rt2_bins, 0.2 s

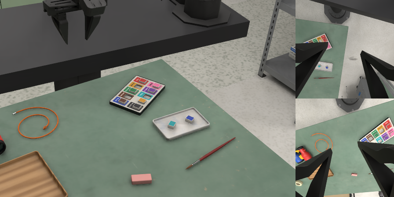R 345 -113 184, 5 -3 -100, -9 100 -4, 52. L 311 178 237, -9 0 -100, 3 100 0, 66. Camera 1256 -425 719, -69 40 -60, 46 88 5

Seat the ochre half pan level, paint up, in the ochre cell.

0 143 149 116 133 113 145 93 128 128 128 128 128 128 0
